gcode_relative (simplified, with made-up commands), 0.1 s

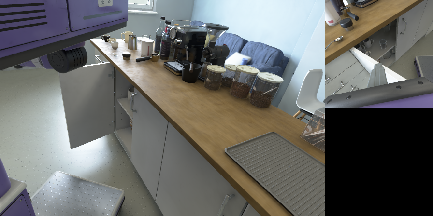R 768 242 874, 17 -73 -66, -97 -23 0, 0. Camera -425 -562 1356, 84 15 -51, 24 -96 12

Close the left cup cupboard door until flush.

G91 G1 X3.6 Y16.4 Z-15.5 A-0.3 B0.0 C-0.6 S0.2
